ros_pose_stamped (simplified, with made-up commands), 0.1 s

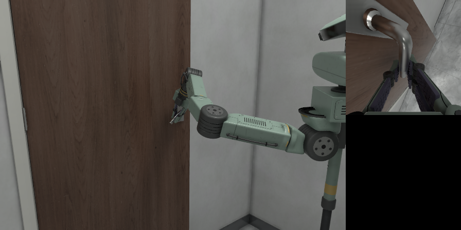R 751 -412 973, 34 -37 -86, -79 38 -48, 15. Camera 593 1099 1380, 11 -96 -25, -99 -11 -1
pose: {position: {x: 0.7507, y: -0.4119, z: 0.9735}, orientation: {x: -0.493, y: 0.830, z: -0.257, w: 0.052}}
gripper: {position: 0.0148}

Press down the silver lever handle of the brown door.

pose: {position: {x: 0.7228, y: -0.3610, z: 0.9775}, orientation: {x: -0.444, y: 0.856, z: -0.249, w: 0.089}}
gripper: {position: 0.0001}
